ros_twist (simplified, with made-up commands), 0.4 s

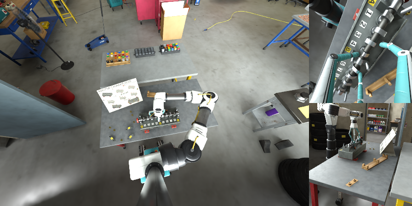R 372 -126 161, 3 0 -100, 100 -6 3, 96, tips 0 -11 199, 66 38 200, -66 38 199. Base. Camera 44 -23 1138, 45 -10 -89, -23 -97 0

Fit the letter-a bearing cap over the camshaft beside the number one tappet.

twist: {linear: {x: 0.000, y: 0.078, z: 0.158}, angular: {x: 0.01, y: 0.00, z: -0.34}}
gripper: {position: 0.097}
thumb: {thumb_x: 0.000, thumb_y: 0.000, thumb_z: 0.000}
index: {index_x: 0.000, index_y: 0.000, index_z: 0.000}
middle: {middle_x: 0.000, middle_y: 0.000, middle_z: 0.000}
cmd_vel: {linear: {x: 0.000, y: 0.000}, angular: {z: 0.000}}
